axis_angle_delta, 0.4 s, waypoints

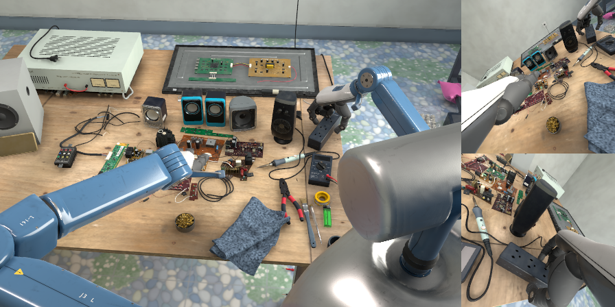R 698 -649 483, 0 -1 -100, 97 26 0, 40, tips 22 24 169, 21 109 171, 9 62 105, -14 57 93, -31 55 85. L 666 -9 613, 0 0 -100, -82 57 0, 42, tips 79 -148 105, 38 -203 137, 6 -218 145, -25 -206 139, -57 -175 121. Camera -48 410 1575, 55 -45 -70, -64 -77 -2

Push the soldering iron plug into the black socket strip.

right position: 1.6 -1.3 4.3; rotation: -0.48 -0.37 0.80 11.5; gripper: 2.3; thumb: 0.2 1.3 -1.4; index: 0.2 -1.1 -1.3; middle: -0.1 0.0 0.0; ring: 0.0 0.0 0.0; little: 0.1 0.0 -0.1
left position: 0.0 0.0 0.0; gripper: 4.2; thumb: 0.0 0.0 0.0; index: 0.0 0.0 0.0; middle: 0.0 0.0 0.0; ring: 0.0 0.0 0.0; little: 0.0 0.1 0.0
